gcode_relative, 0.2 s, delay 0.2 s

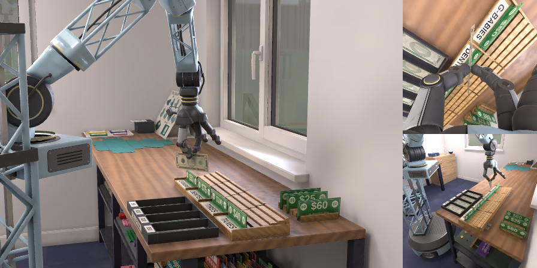R 703 -48 175, 11 5 -99, 99 -3 11, 0, tips 0 -12 175, 30 125 157, 0 11 177, -30 125 157. Base. Camera -819 -1223 539, 79 59 -15, 60 -80 0

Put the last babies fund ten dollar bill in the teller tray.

G91 G1 X-40.5 Y-15.3 Z0.3 A1.3 B-1.4 C10.6 S0.3
